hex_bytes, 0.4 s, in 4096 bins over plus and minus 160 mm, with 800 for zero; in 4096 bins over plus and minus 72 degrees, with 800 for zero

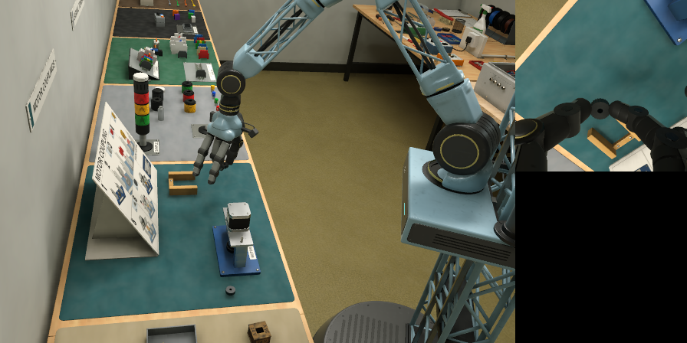R -21 789 1242, 0 100 0, -57 0 -82, 19, tips 0 -23 175, 30 102 173, 0 19 178, -30 101 174. Camera 930, 6 55 83, 99 -10 0

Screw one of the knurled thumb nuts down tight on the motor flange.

BC7B4379A7FD805943F8D8008008008007F080C8008008008007D4812
